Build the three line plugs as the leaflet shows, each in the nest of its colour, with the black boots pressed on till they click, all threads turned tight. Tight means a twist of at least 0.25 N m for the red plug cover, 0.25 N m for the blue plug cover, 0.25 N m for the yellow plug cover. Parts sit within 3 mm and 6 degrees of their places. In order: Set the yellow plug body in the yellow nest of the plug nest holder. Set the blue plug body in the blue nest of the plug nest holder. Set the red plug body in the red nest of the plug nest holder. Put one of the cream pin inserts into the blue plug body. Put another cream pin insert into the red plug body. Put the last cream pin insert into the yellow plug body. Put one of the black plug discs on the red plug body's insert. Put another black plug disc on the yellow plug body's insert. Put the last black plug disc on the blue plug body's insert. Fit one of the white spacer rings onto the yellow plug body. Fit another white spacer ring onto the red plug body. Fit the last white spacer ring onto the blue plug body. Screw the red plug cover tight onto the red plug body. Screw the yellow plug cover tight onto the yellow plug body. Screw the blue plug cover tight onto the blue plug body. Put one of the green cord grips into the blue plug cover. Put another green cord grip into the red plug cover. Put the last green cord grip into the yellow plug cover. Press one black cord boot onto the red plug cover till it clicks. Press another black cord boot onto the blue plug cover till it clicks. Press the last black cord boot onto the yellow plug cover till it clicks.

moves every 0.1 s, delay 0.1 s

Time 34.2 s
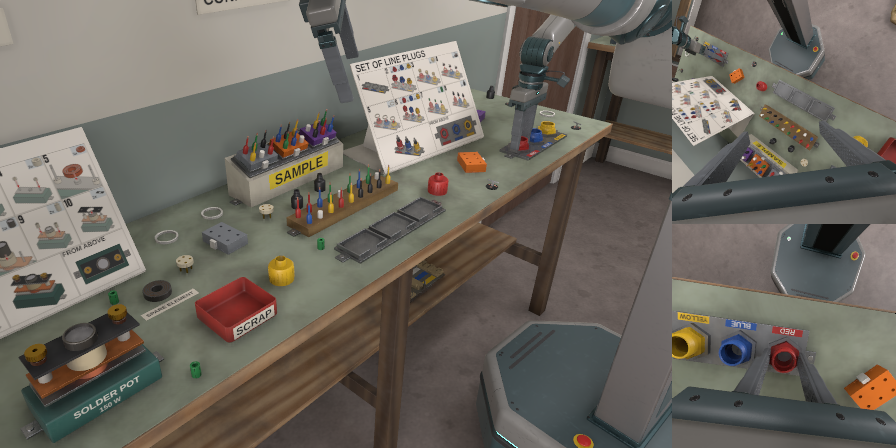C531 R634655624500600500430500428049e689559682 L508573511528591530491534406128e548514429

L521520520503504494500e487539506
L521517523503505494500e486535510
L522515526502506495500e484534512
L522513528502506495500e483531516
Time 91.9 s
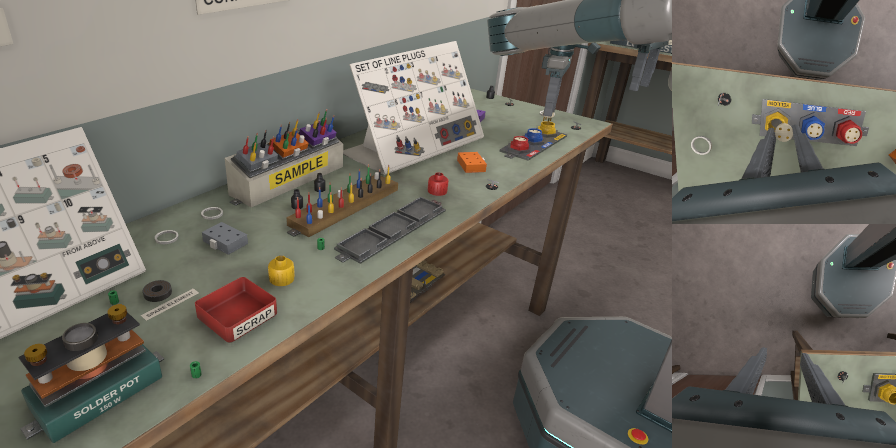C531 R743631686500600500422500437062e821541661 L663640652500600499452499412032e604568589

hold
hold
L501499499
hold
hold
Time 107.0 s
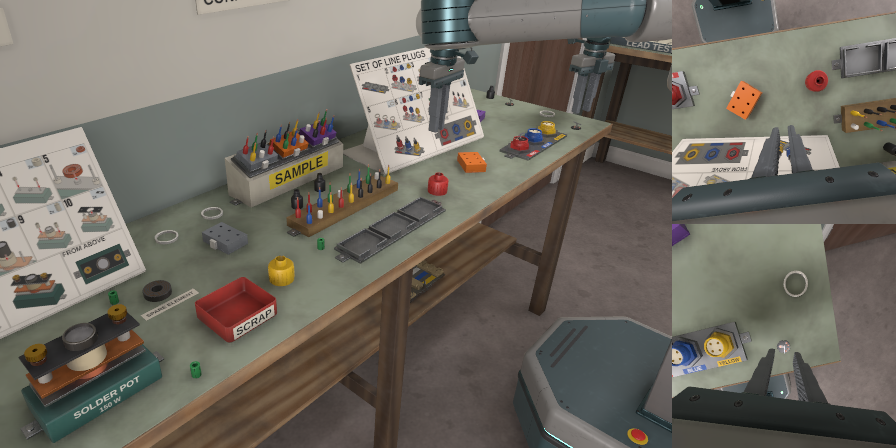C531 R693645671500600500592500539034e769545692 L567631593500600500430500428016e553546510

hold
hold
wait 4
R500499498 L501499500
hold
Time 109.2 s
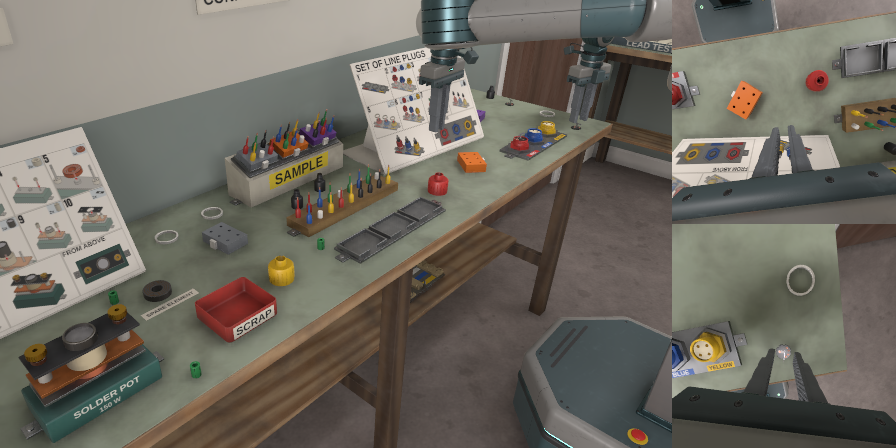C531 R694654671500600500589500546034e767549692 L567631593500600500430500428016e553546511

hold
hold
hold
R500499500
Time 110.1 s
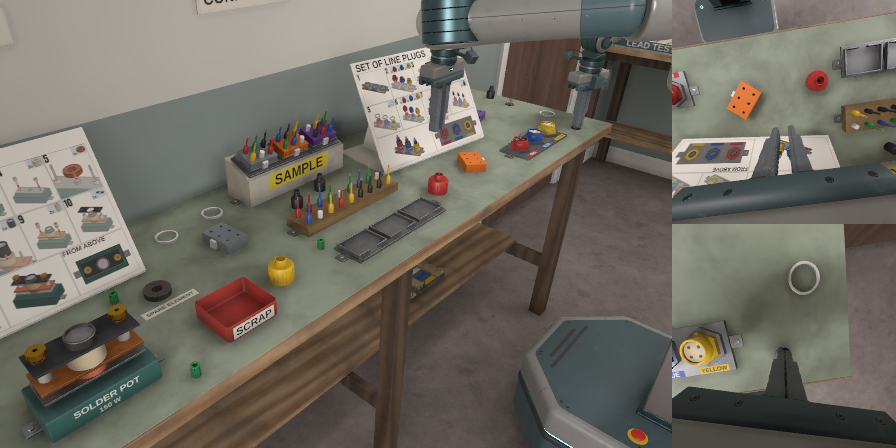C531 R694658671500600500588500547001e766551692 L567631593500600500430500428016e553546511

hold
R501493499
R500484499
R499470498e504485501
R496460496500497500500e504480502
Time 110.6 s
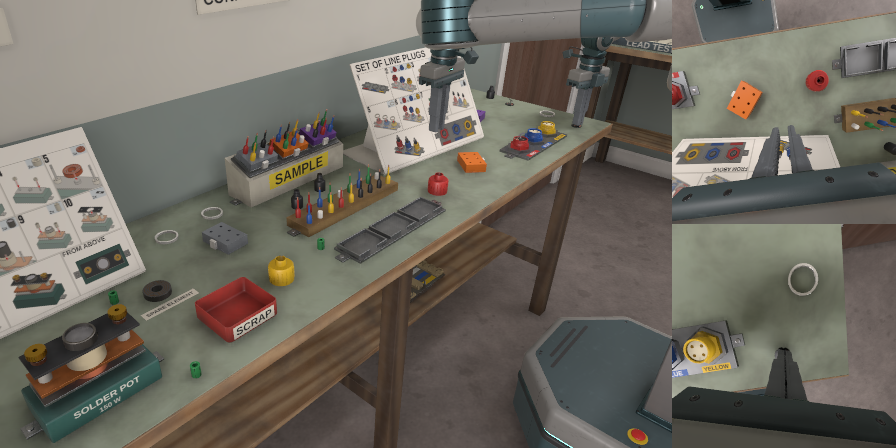C531 R694655671500600500588500547001e767550692 L567631593500600500430500428016e553546511

R490463493500483500500e492483503
R483474489500467500500e481488505
R475486486500453500500e469492507
R471494484500446500500e459494507
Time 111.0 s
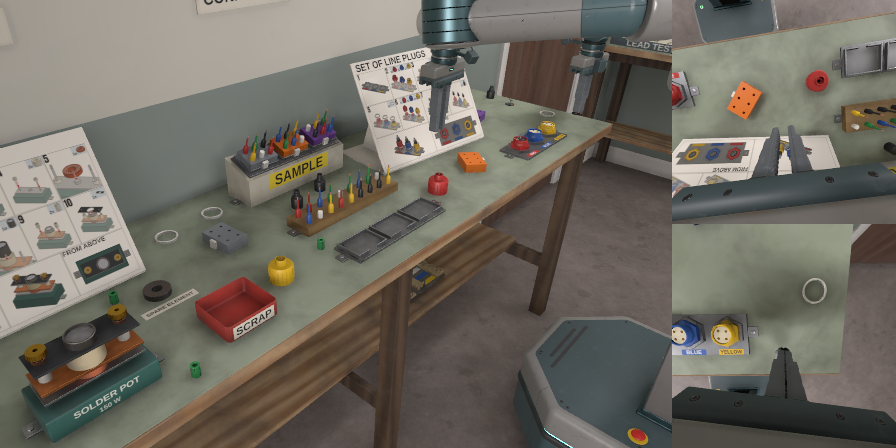C531 R690645669500600500576500565001e766544693 L567631593500600500430500428016e553546511

R468497483500443500500e455493507
R468499481500442500500
R468499481500441500500
R468499481500441501500
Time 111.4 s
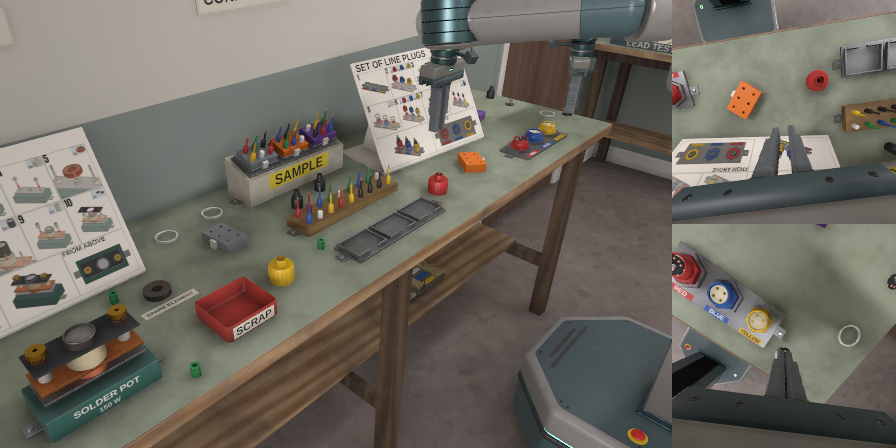C531 R680644664500600500522500597001e753542695 L567631593500600500430500428016e553546511

R468499482500442501500e454494500
R469499483500444501500e455491499
R472499484500450500500
R477499487500458500500
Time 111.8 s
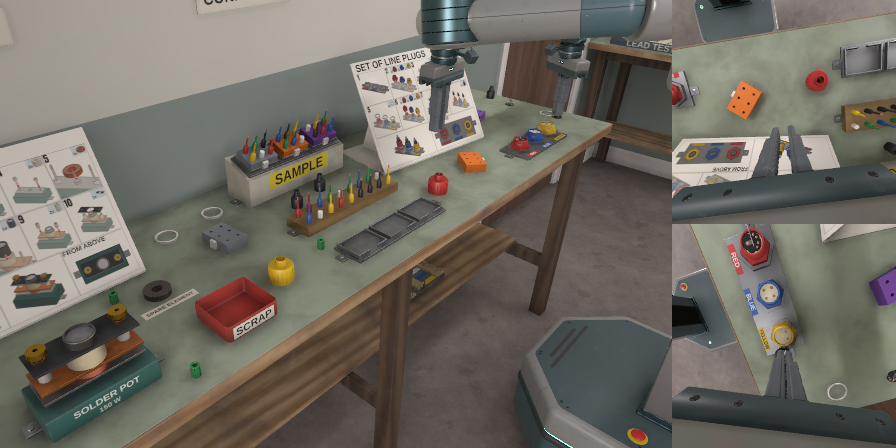C531 R669644659500600500459500591001e739540696 L567631593500600500430500428016e553546511

R484499490500469500500
R489499493500479500500
R494499496500488500500
hold
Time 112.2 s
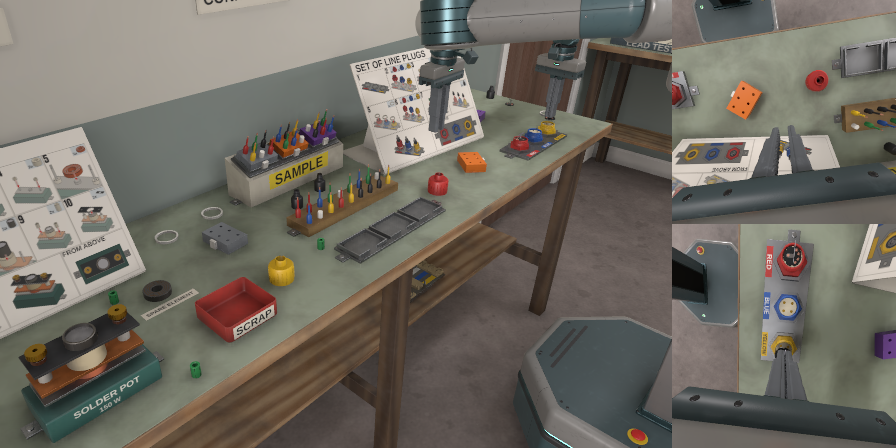C531 R664644655500600500431500572001e730539695 L567631593500600500430500428016e553546510

hold
hold
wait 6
R501505499
R502510499
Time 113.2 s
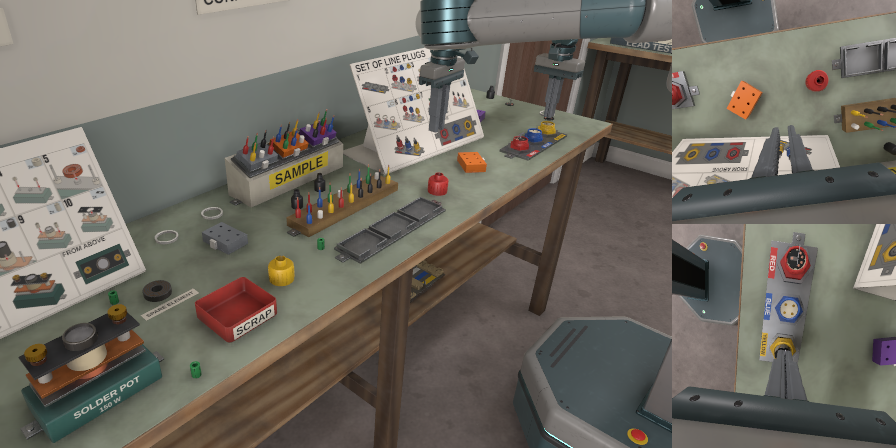C531 R663644655500600500429500570001e728539695 L567631593500600500430500428016e553546510

R502513499
R501512499
R501508499500500501500
hold
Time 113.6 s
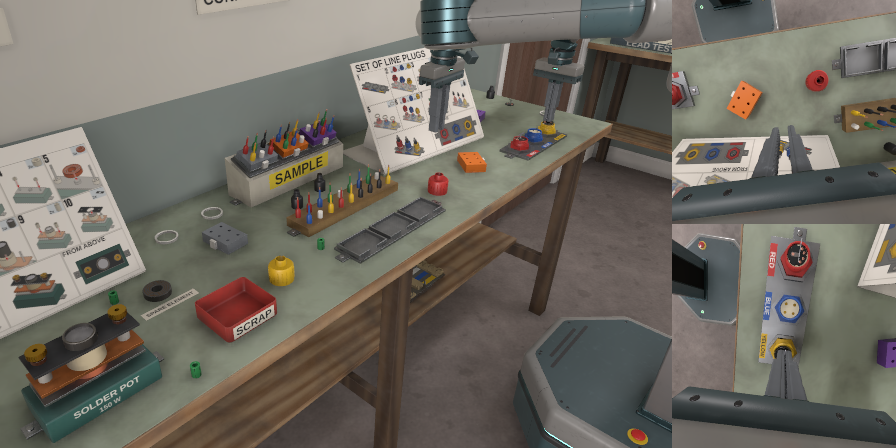C531 R663647655500600500429500570001e728541695 L567631593500600500430500428016e553546510

hold
hold
R501499500500500500515
hold
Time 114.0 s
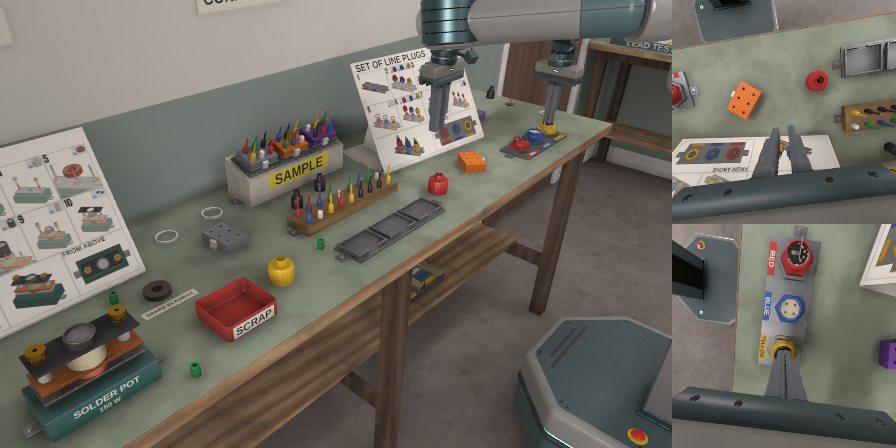C531 R663648655500600500429500570001e728542695 L567631593500600500430500428016e553546510

hold
hold
R500498499
R500493499
R500487500
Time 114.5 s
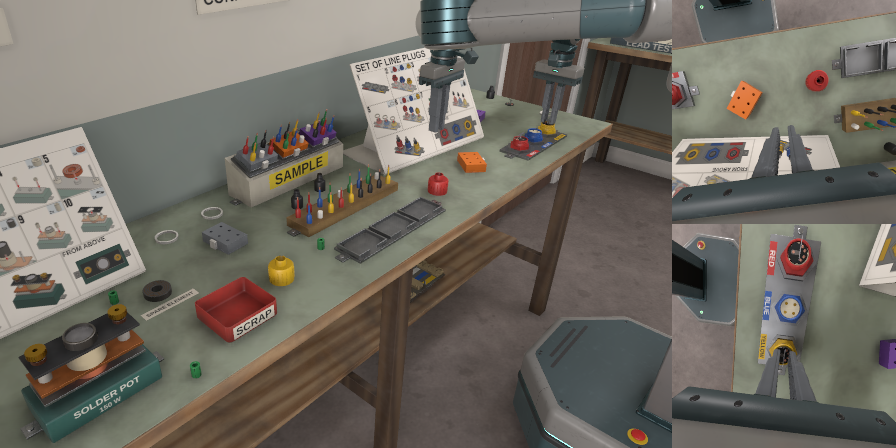C531 R664648655500600500429500570016e728542695 L567631593500600500430500428016e553546510

R500480505500504500500
R500478512500511500500e506484501
R498484527500525500500e513489502
R496492542500538500518e513496501
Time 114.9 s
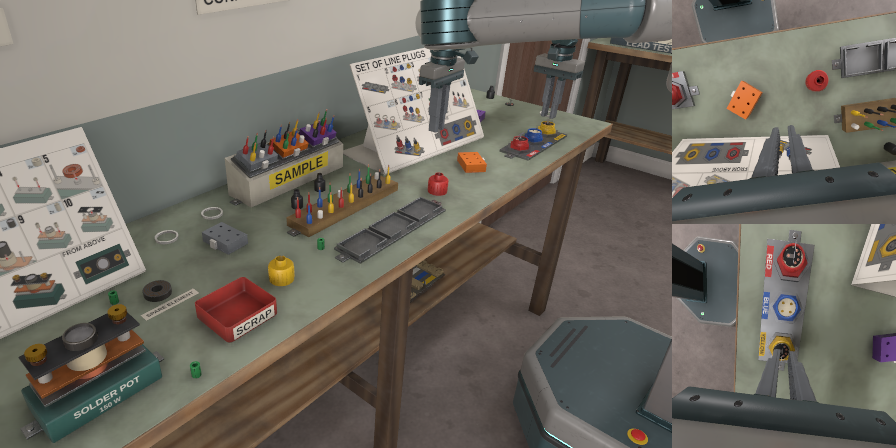C531 R663643657500600500432500573016e730539695 L567631593500600500430500428016e553546510

R494499555500548500500
R494502561500553500500
R494503564500555500500
R494503565501556500500e505506500
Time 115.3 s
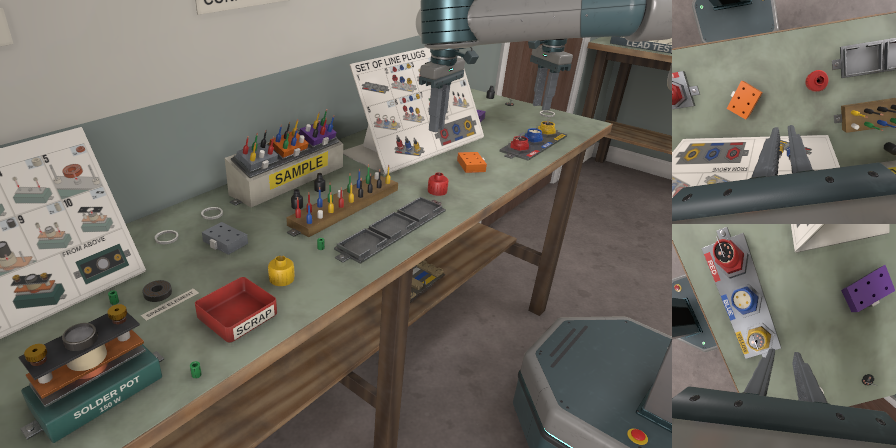C531 R661642672500600500473500596034e735538696 L567631593500600500430500428016e553546511

R493503565501557500500e501504500
R493503564501557500500
R493503564501557500500
R493502564501556500500
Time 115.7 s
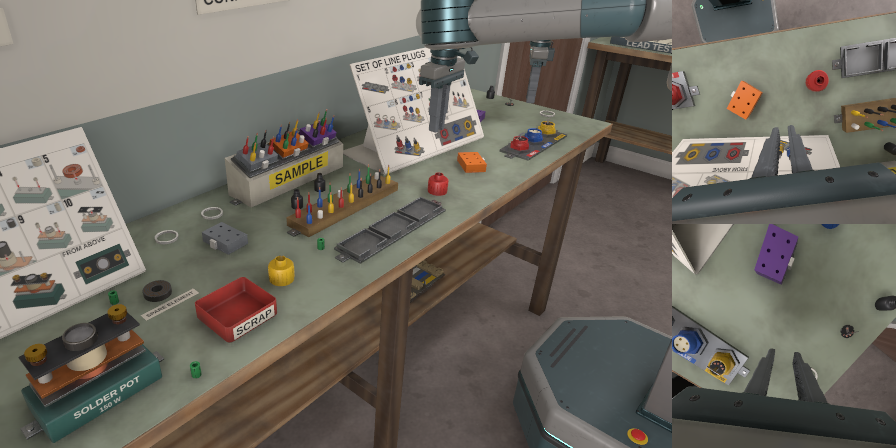C531 R659644694500600499535500594034e737540696 L567631593500600500430500428016e553546510

R493502563501555500500
R494502561501553501500
R495502554501547501500
R496502545501539500500e479507496
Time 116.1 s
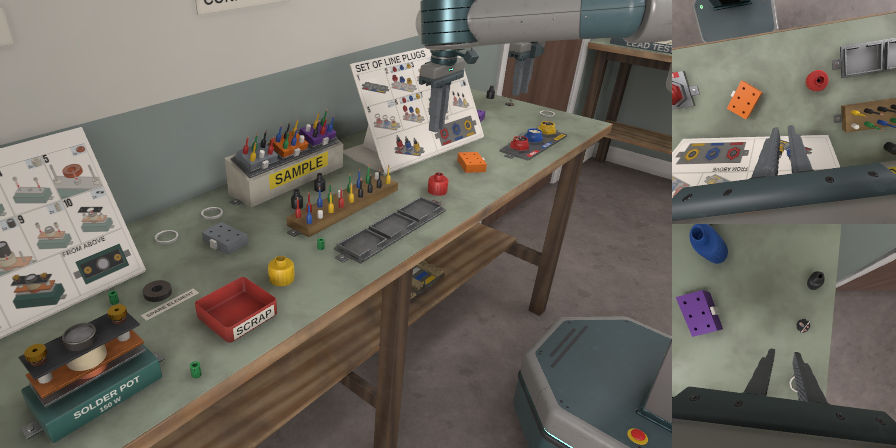C531 R657644714500600499583500555034e733543695 L567631593500600500430500428016e553546510

R497501532501529500500
R498500521501520500500
R499500511501511500500
hold
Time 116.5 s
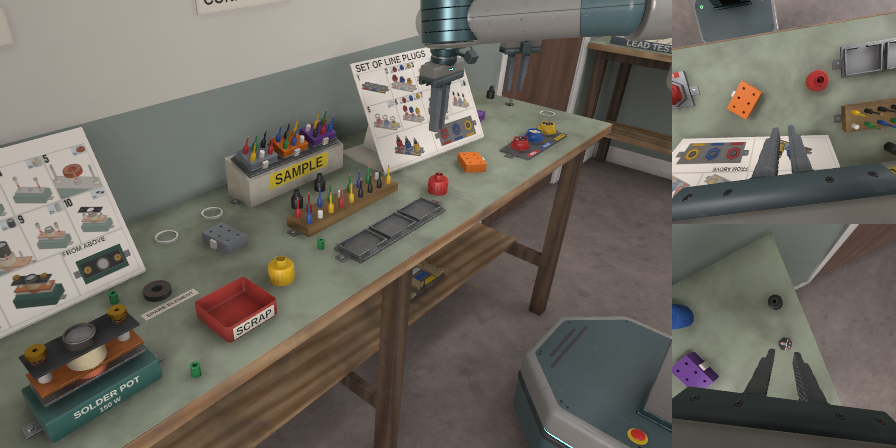C531 R655645727500600499598500520034e728545695 L567631593500600500430500428016e553546510

hold
hold
hold
hold
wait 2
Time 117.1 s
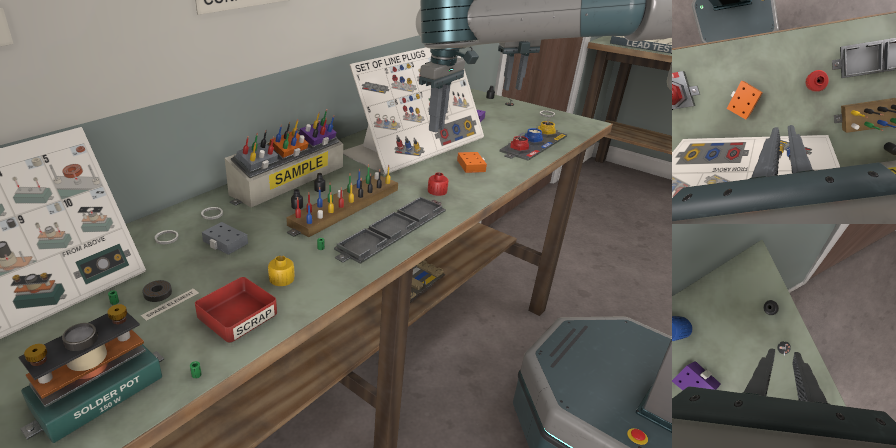C531 R655646728500600500599500516034e727545694 L567631593500600500430500428016e553546510

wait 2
R501505499
R502513499
R502524499
R502531499
R502529498501499500500
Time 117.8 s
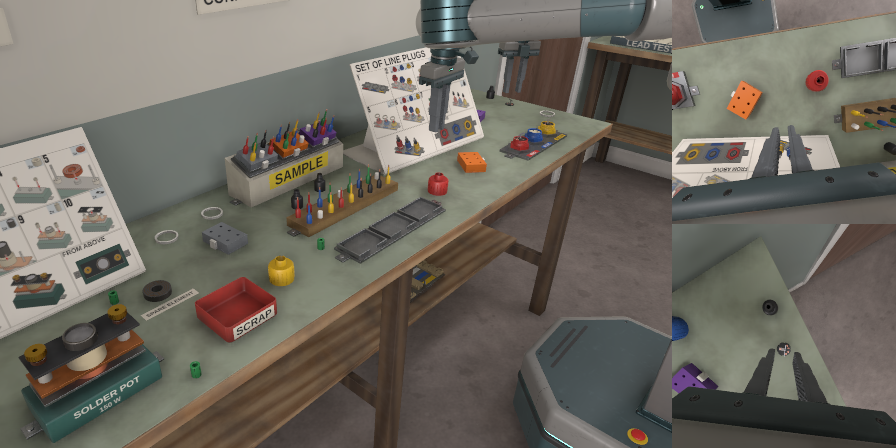C531 R656649728500600500599500516034e726547694 L567631593500600500430500428016e553546510

R502521499
R502511499
R501504499
hold
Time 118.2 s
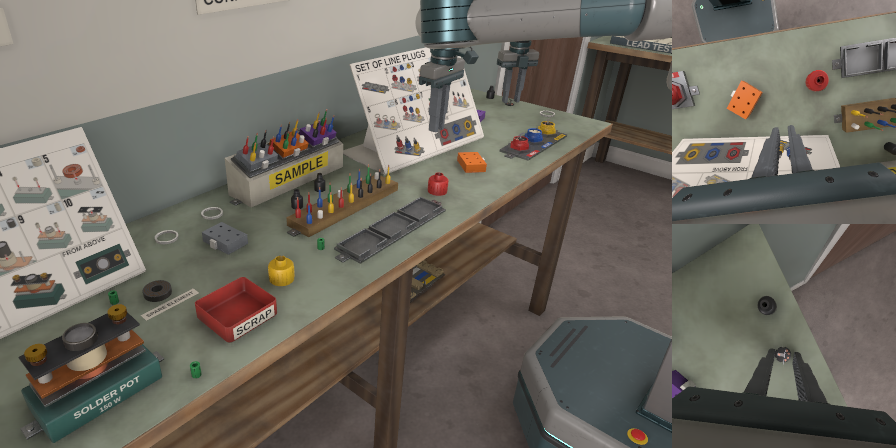C531 R656657728500600500599500517034e725552693 L567631593500600500430500428016e553546510

hold
R500499499500500500466
hold
hold
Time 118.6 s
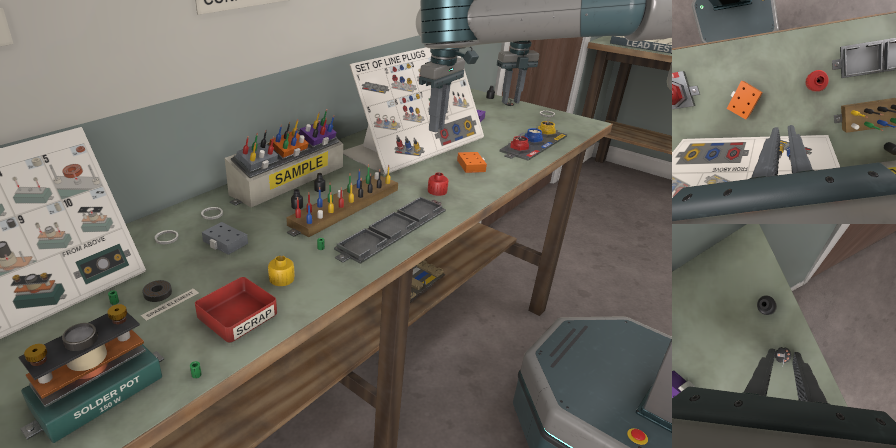C531 R656658728500600501599500517022e725552693 L567631593500600500430500428016e553546510

hold
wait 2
R501493499
R501485498
R501471498
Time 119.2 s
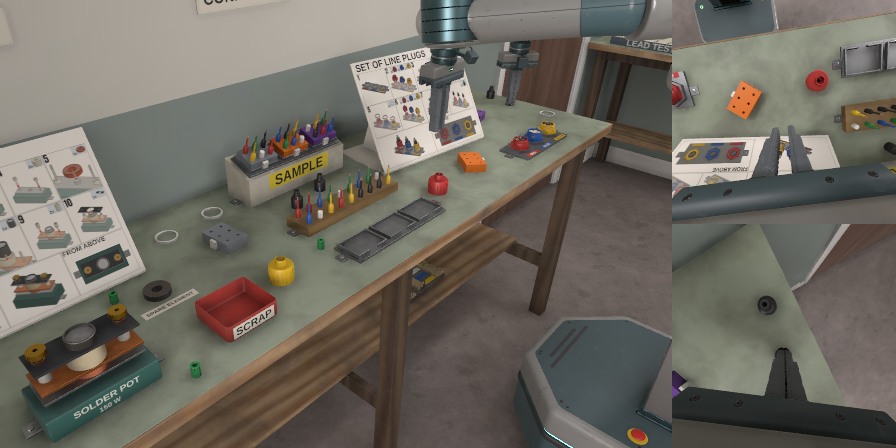C531 R656657728500600500599500517001e725552693 L567631593500600500430500428016e553546510

R501462494500498500500
R499463479500486500500
R498473461500472500500
R496484445500461500500e509484502
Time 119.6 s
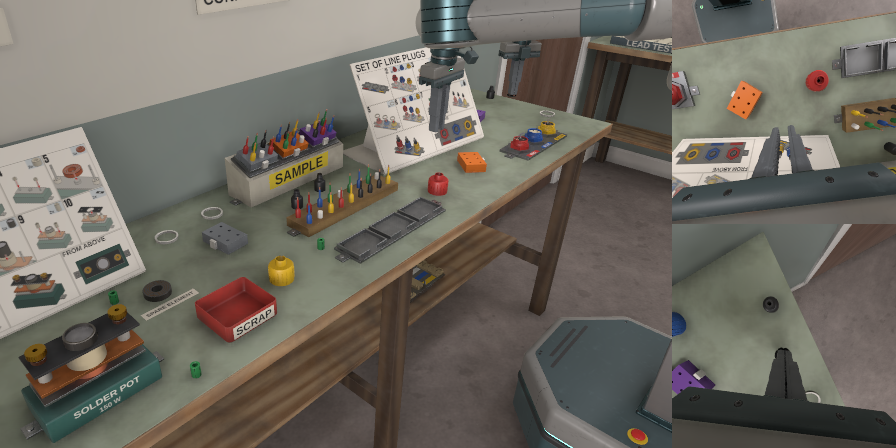C531 R656648726500600501598500521001e728546694 L567631593500600500430500428016e553546510

R496492435499454500500
R495496430499451500500
R495499429499450499500
R495499429500450500500
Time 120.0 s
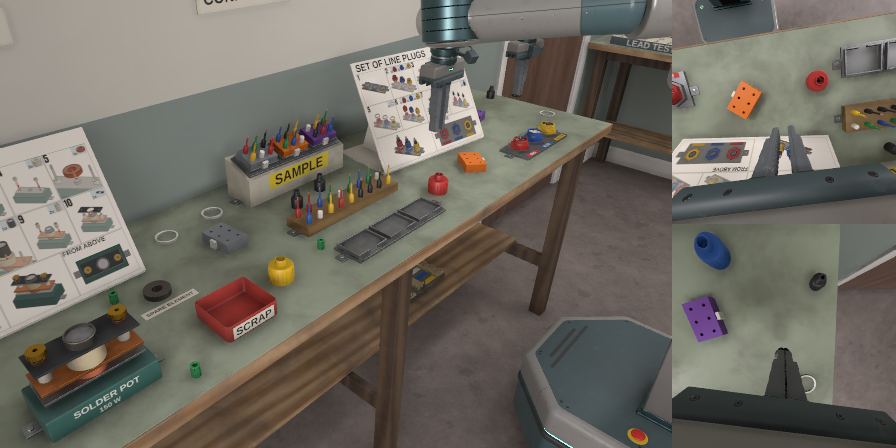C531 R654644708500600501577500563001e732542695 L567631593500600500430500428016e553545511

R495499428500450500500
R495499428499450500500e482497498
R495499428499449499500
R495499429499449499500
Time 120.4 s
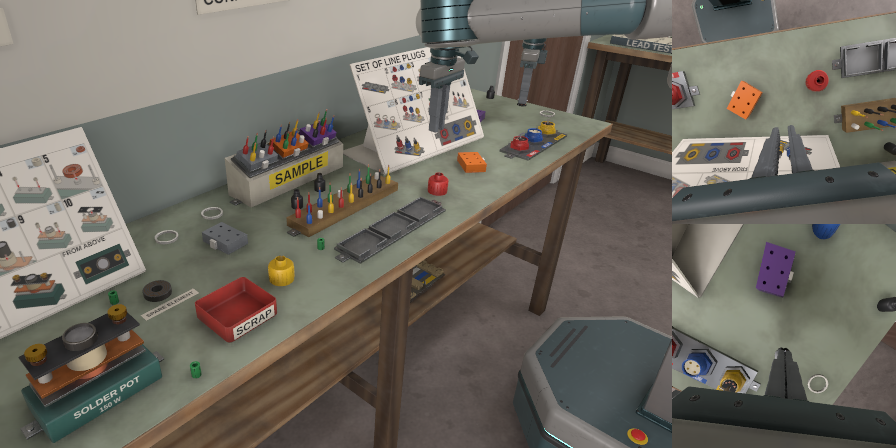C531 R652644688499600501538499592001e729541695 L567631593500600500430500428016e553545511

R495498429499450500500
R496499429499450500500e466498493
R497499430499451500500
R497499437500456500500
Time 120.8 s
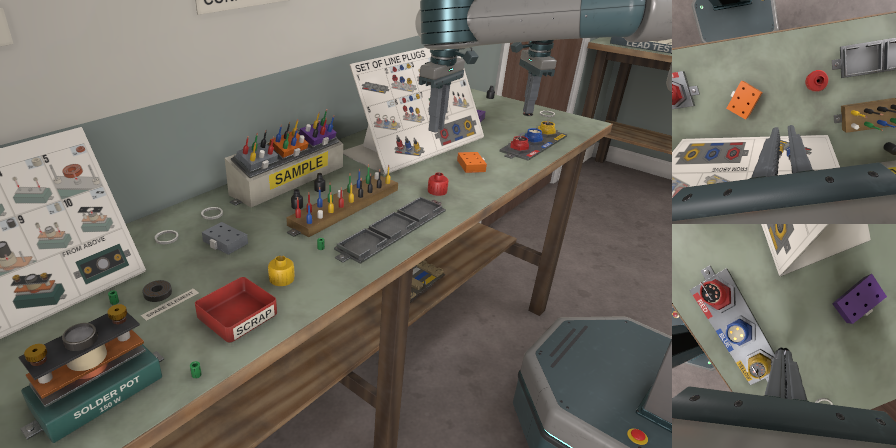C531 R650644662500600500475499597001e720540694 L567631593500600500430500428016e553546510

R497499446500463500500
R498500460500472500500
R499500473499481500500
R500499485499489500500 L501499500
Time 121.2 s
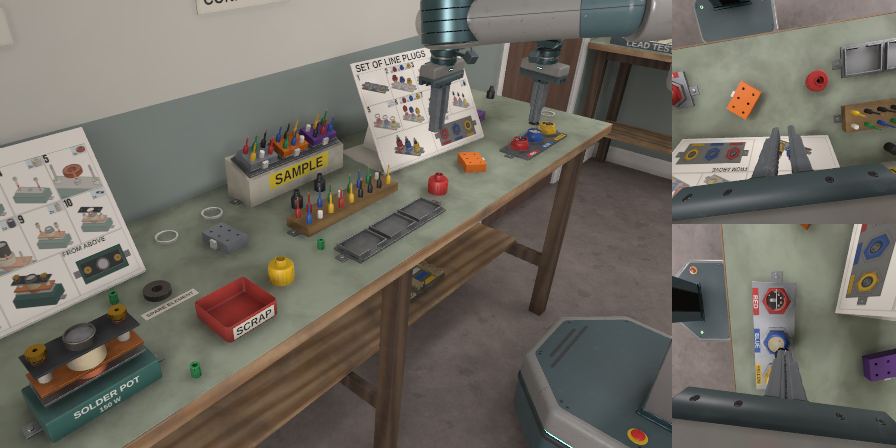C531 R648644644499600501436499576001e709540691 L567631593500600500430500428016e553546510

R501499493
hold
hold
hold
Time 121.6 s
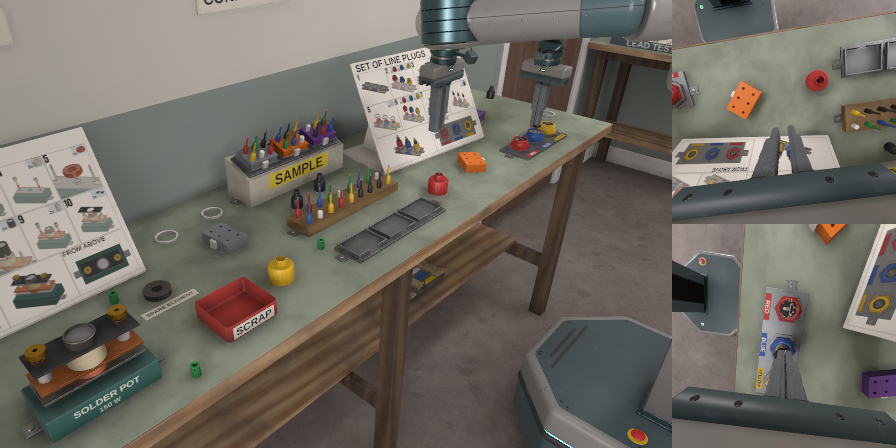C531 R648644640500600500428500570001e707540690 L567631593500600500430500428016e553546510

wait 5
R501505499
R501510499
R501513499
R501512500
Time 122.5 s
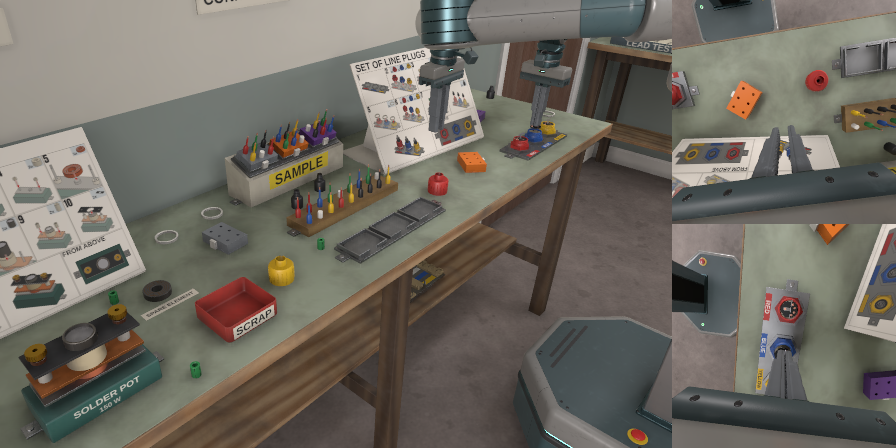C531 R648645640500600500429500570001e707541690 L567631593500600500430500428016e553546510

hold
hold
R501501499
hold
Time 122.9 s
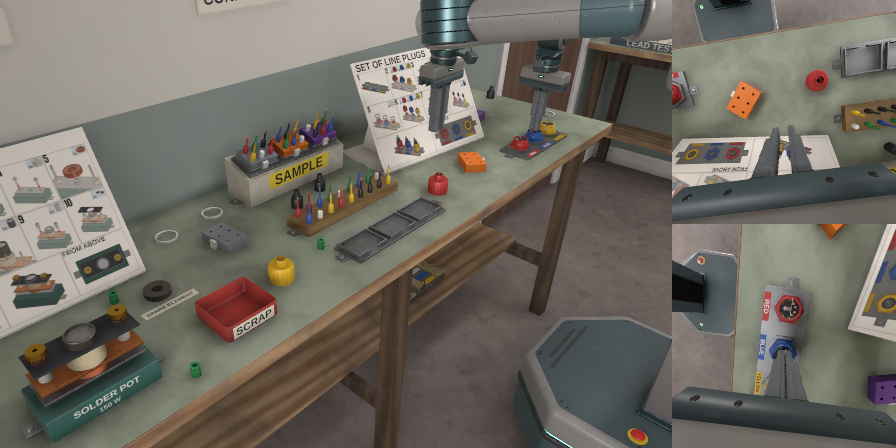C531 R648648640500600500428500570001e706543689 L567631593500600500430500428016e553546510

hold
R501500499500500500515
hold
hold
hold
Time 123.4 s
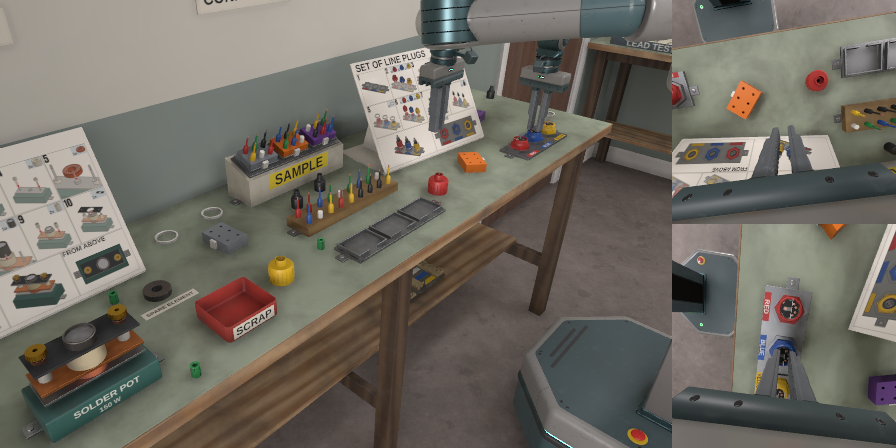C531 R648649640500600500429500570016e706543689 L567631593500600500430500428016e553546510

R501495500
R501489500e497490499
R501479501e501484501
R502469503500499500500e504478502
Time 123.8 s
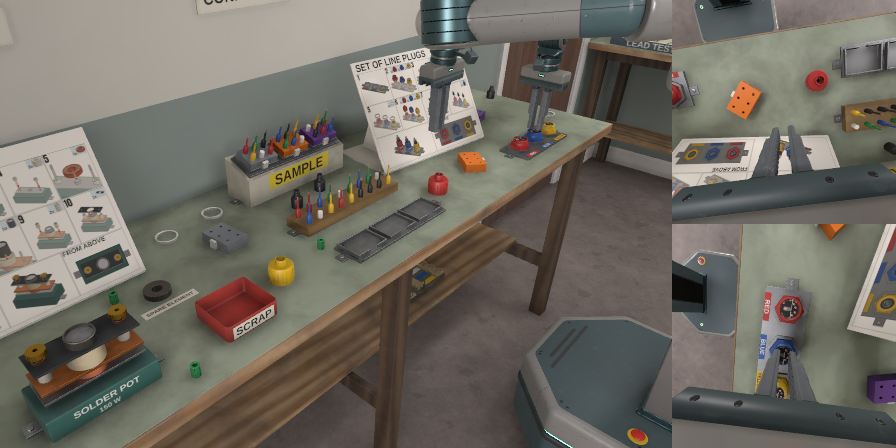C531 R648648640500600500429500570016e706542689 L567631593500600500430500428016e553546510

R508468514500492500500
R518479531500482500500
R526492548500473500540
R531502558500468500540e551492512
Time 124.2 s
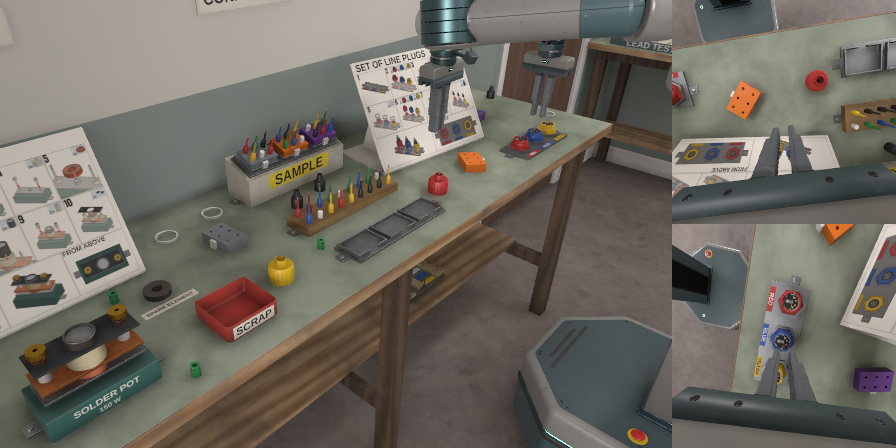C531 R651639646500600500421500561016e711535691 L567631593500600500430500428016e553546510

R533506562500466500540e549493509
R534507562501465499521
R533507562501464500500
R533507562501464500500
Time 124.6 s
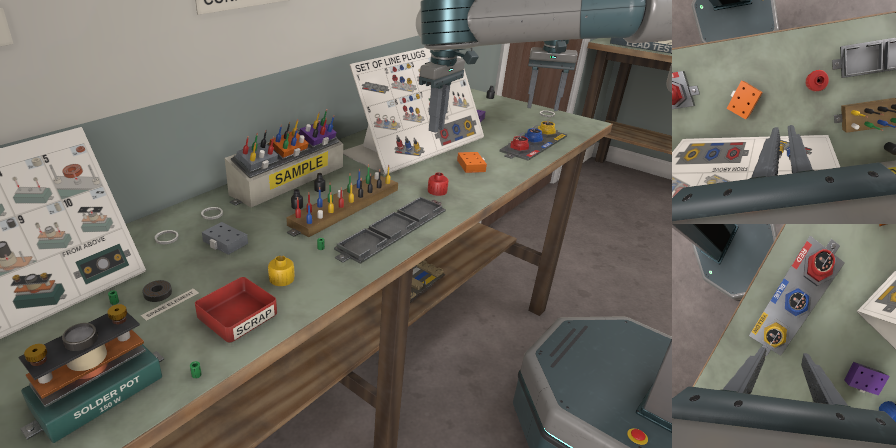C531 R661641665500600500404500528066e728533695 L567631593500600500430500428016e553546510

R533507563500464500500
R533507563500465500500e543510501
R533507561501466500500e538513500
R531507557501468500500e533511499
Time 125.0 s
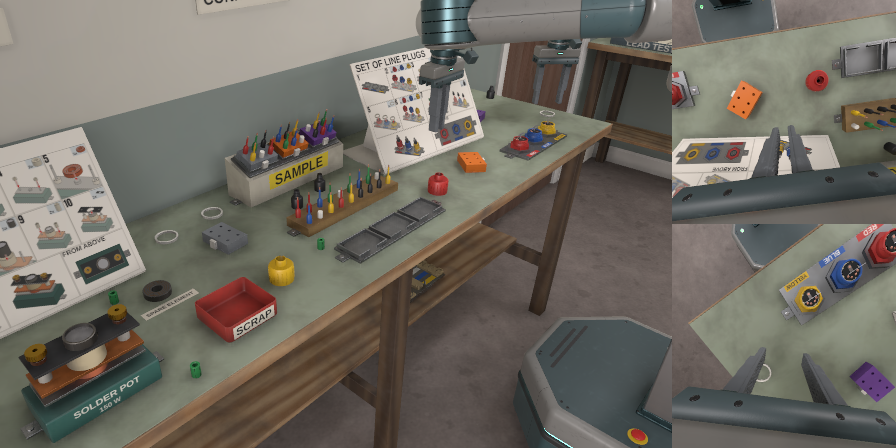C531 R672643686500600499401500489066e744533696 L567631593500600500430500428016e553546510

R526506548501472500500e522507499
R519504535501479500500e514504499
R512502522501487500500e506502500
R507500511501493500500
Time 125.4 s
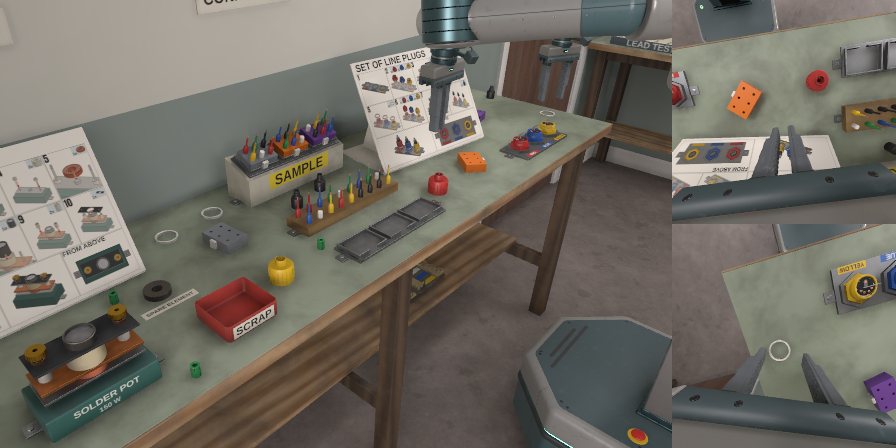C531 R680645701500600500408499460066e754536695 L567631593500600500430500428016e553546511

R503499504
hold
hold
hold
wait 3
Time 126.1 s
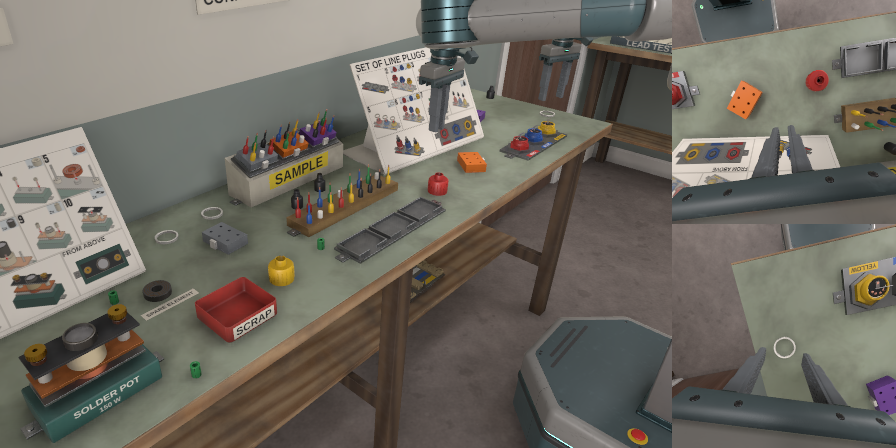C531 R681645703500600500410500457066e755536695 L567631593500600500430500428016e553546511

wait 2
R500503499
R500509499
R500519499
R500526499
R500528499
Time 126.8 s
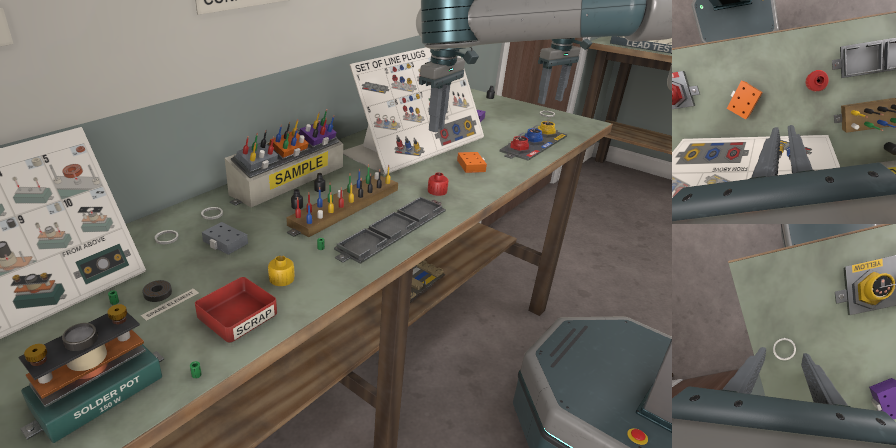C531 R681649703500600500410500457066e754537695 L567631593500600500430500428016e553546511

R500526498500500499500
R500520498
R501514499
R500508499
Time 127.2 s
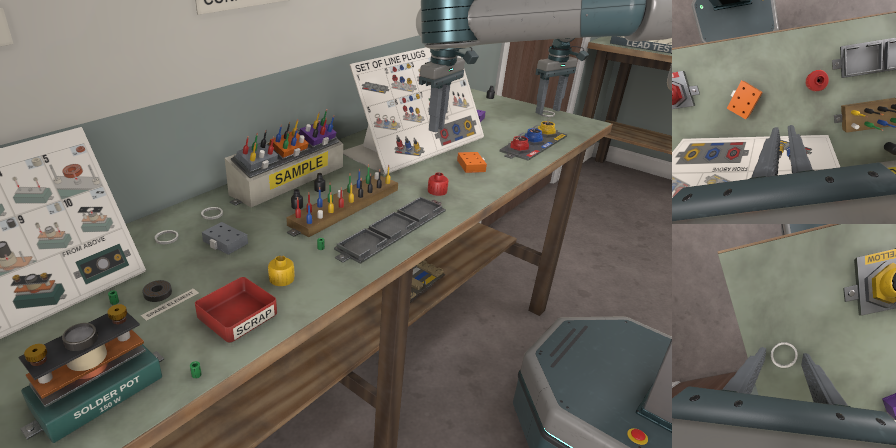C531 R681658703501600500410500457066e751542695 L567631593500600500430500428016e553546511

hold
hold
hold
R501499499500500501480
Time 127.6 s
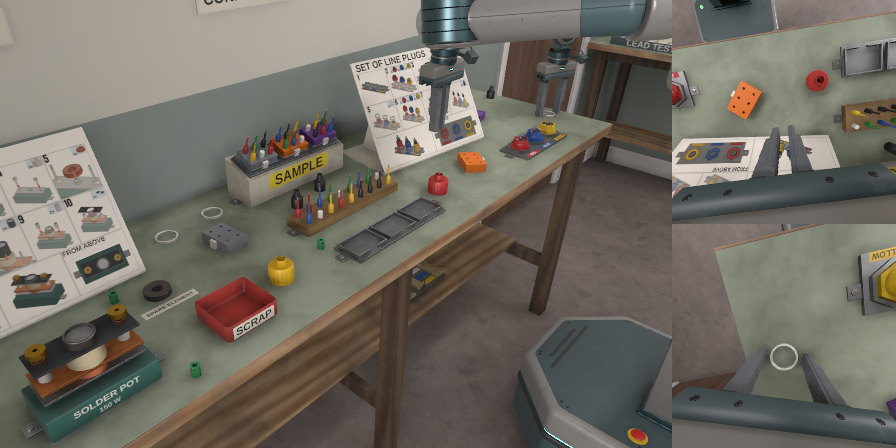C531 R680659703501600500410501457066e750543695 L567631593500600500430500428016e553546511

hold
hold
hold
hold
hold
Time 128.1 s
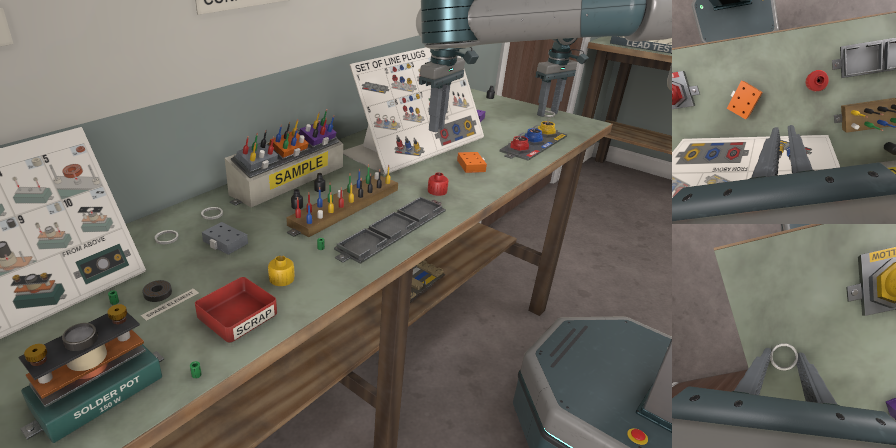C531 R681659703500600500410500457049e751543695 L567631593500600500430500428016e553546511

R500493499
R500486499
R499475497e500485501
R497468491500499500500e502482501 Le500499502
R492468476500495499500
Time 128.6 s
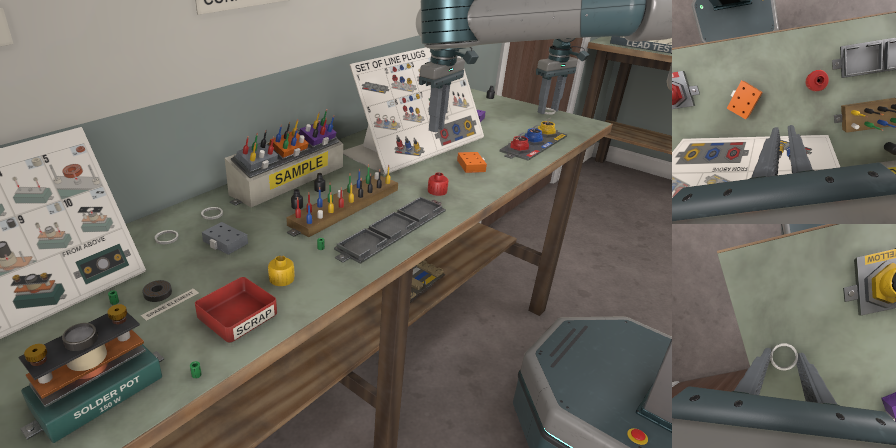C531 R680656703500600500410500457049e752541695 L567631593500600500430500428016e553546511

R487473459500491499500
R482480446500488500500
R480484440500488500500
R479486437500487500500
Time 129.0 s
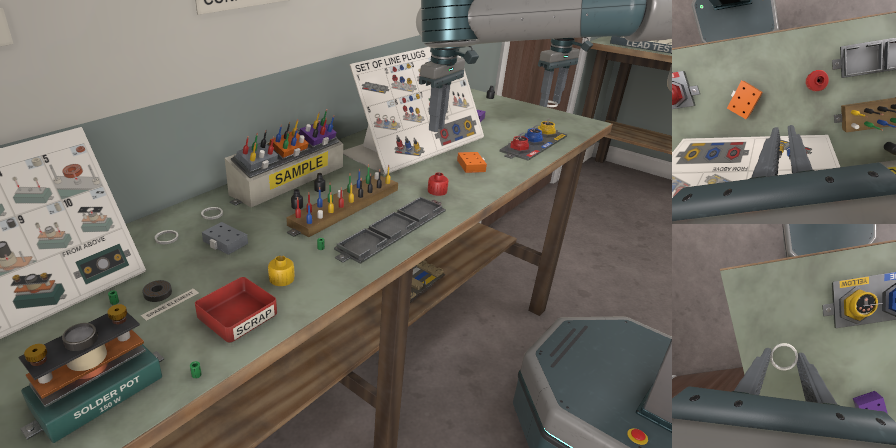C531 R677647692500600500414500450049e750537696 L567631593500600500430500428016e553545511

R480486436500487500500e464494500
R479486436500487500500
R480487438499487500500
R482491444499489500500
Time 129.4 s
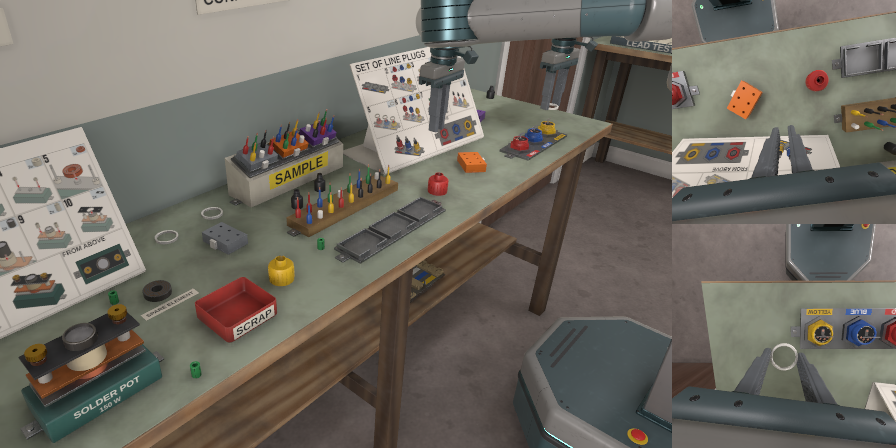C531 R670643672500600501422500438049e741535696 L567631593500600500430500428016e553545511

R485495453499490500500
R491502468
R496507482
R499507492
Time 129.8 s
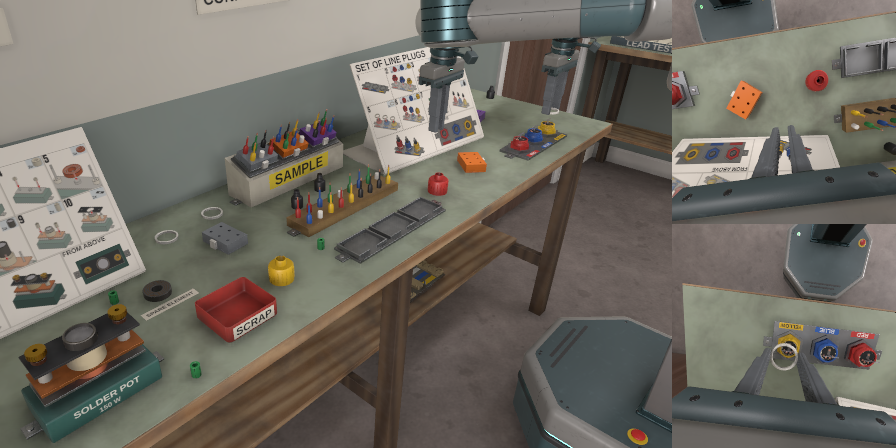C531 R664641658500600500429500430049e729535695 L567631593500600500430500428016e553545511

hold
hold
hold
hold
